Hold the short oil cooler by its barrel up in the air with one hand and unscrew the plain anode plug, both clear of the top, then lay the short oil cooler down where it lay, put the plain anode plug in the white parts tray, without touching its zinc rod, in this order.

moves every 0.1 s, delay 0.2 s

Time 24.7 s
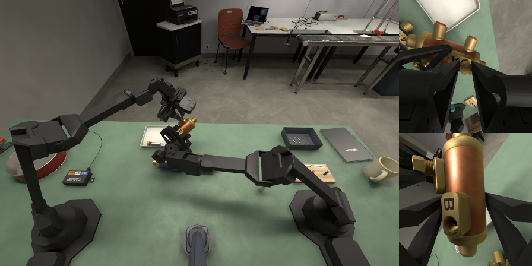C549 R474640371503538593560573468054 L479623375532592524533466588017

L502485499479436480500
L502485499479436480500
L502485499479435480500
L502485499479435480500
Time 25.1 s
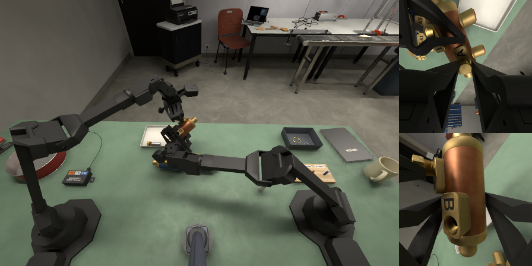C549 R474640372503538593560573468054 L480623375532592523459491591017

L501485499479436480500
L501485500479436480500
L500485500479436480500
L500485500479435480500
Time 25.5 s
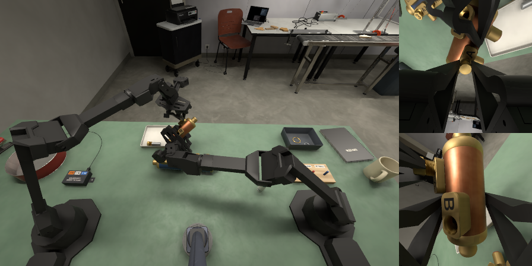C549 R474640372503538593560573468054 L480623375532592524413518546017

L500485500479435480500
L499484500479435480500
L499484500479435480500
L499484500479435480500
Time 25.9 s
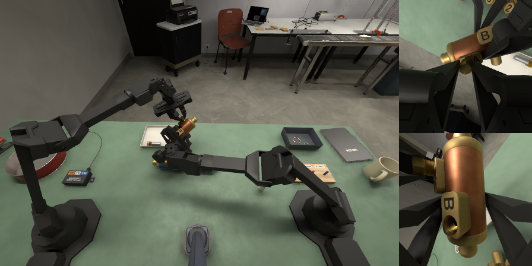C549 R474640371503538593561573468054 L480623374532592523417539461017

L500484500479435480500
L500484500479435480500
L500484501479436480500
L500484501479437480500
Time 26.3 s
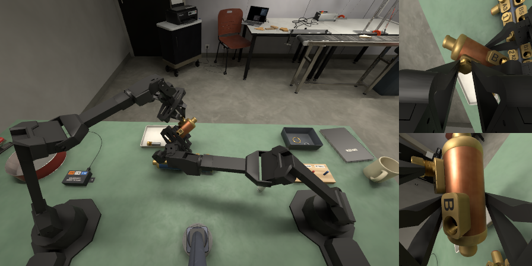C549 R474640371503538592561572468054 L480623374532592523475532409017

L500484500482444482500
L500484500485453484511
L500484500492470489500
L500484500497484493500
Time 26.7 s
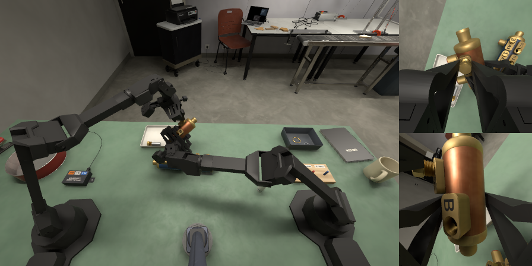C549 R474640371503538592561573468054 L480623374532592523536511407017

hold
L500484499502500497500
L500484499507512500500
L499485499512525504500
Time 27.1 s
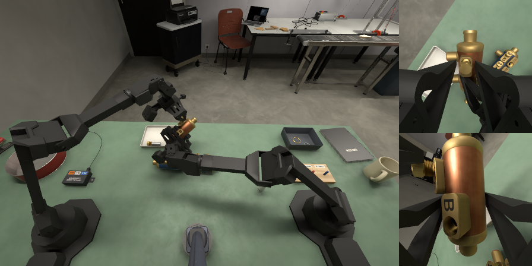C549 R474640371503538592560573468054 L480623375532592524554503416028

L499485499518541509500
L499484499522553512500
L499483499524561514500
L500483499525564515500
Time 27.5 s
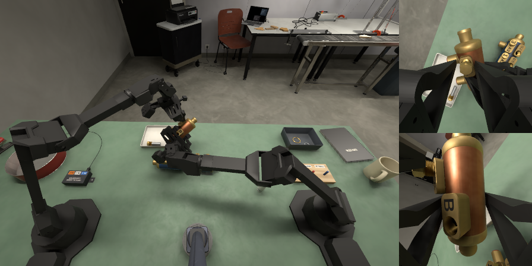C549 R474640371503538592560573468054 L480623375532592524525516405028

L500483499526564515500
L501483500526564514500
L501483500526564514500
L501483500526565514500
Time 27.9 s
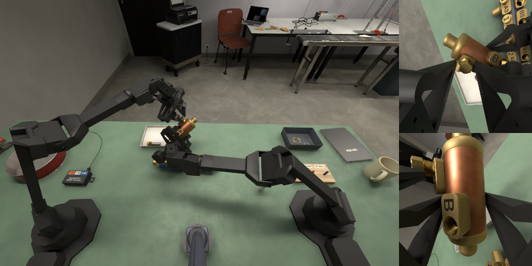C549 R474640371503538592560573468054 L480623375532592523453537420028

L501483500526565514500
L501483500526565514500
L500483500526564514500
L500484500526564515500
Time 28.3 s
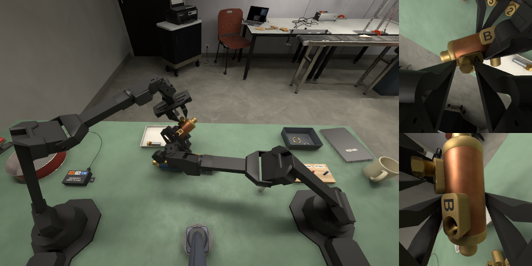C549 R474640371503538592560573468054 L480623374532592523408536485028

L500484500526564515500
L500484500526564515500
L501484500526565515500
L501484500526565514500
